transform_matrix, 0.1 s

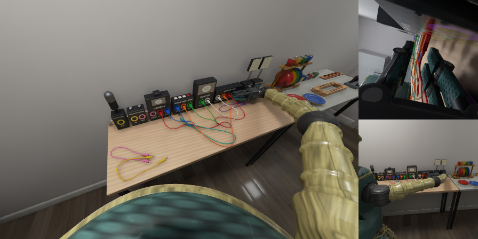R 895 -356 909, -24 97 -2, 1 -2 -100, 26. Base. Head 5 46. Camera 131 5 1416, 70 6 -72, 8 -100 0
matrix: 0.970 0.011 -0.245 0.895 0.245 -0.021 0.969 -0.356 0.006 -1.000 -0.023 0.909; gripper: 0.026
base: 0.000 0.000 0.000
head: 0.079 0.798

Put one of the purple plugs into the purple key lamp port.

matrix: 0.976 0.016 -0.219 0.895 0.219 -0.033 0.975 -0.366 0.009 -0.999 -0.036 0.931; gripper: 0.043
